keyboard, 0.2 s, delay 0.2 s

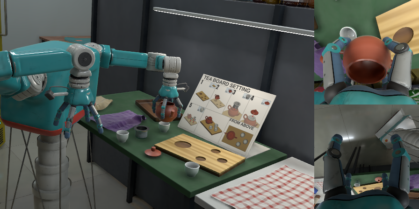R -204 421 1050, 0 100 0, 23 0 97, 126, tips 0 -73 123, 72 0 123, 0 72 123, -72 0 123. L 85 514 1522, -1 100 0, 95 1 -31, 93, tips 0 54 124, 52 0 123, 0 -52 123, -53 0 123. Base. Camera 628, 3 30 95, 100 -9 0

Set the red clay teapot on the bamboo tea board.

L> d15 r3 s41 q6 x14
